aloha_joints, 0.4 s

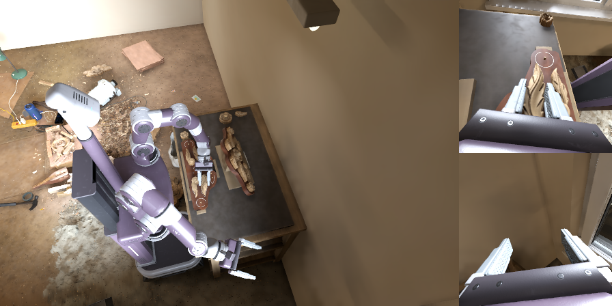R joints 48 -17 34 117 -52 -27 -134, 413 -465 1196, 82 -39 -41, -47 -87 -11, 94. L joints 5 14 73 79 -119 -53 -163, 318 55 874, -17 -71 -68, -97 23 1, 36. Torso joints 731. Base. Camera 252 -675 2302, 15 52 -84, 97 -25 1
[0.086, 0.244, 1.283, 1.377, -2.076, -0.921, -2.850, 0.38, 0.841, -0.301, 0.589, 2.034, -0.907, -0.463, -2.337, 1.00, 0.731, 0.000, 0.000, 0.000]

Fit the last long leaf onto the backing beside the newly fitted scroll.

[0.089, 0.263, 1.287, 1.361, -2.069, -0.929, -2.862, 0.00, 0.842, -0.300, 0.589, 2.034, -0.907, -0.463, -2.337, 1.00, 0.731, 0.000, 0.000, 0.000]
